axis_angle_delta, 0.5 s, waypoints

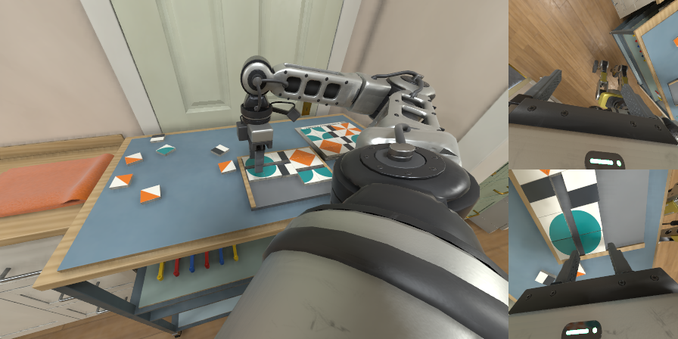R 302 -367 83, 0 1 -100, -77 64 0, 52. L 344 299 418, 0 0 -100, 0 -100 0, 110. Base. Head -54 41. Camera 90 -68 369, 44 -61 -65, -81 -59 0

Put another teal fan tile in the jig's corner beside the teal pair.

right position: 0.0 0.0 1.5; rotation: -0.72 -0.43 0.54 0.5
left position: 0.0 0.1 0.0
base: -0.1 0.0 0.0
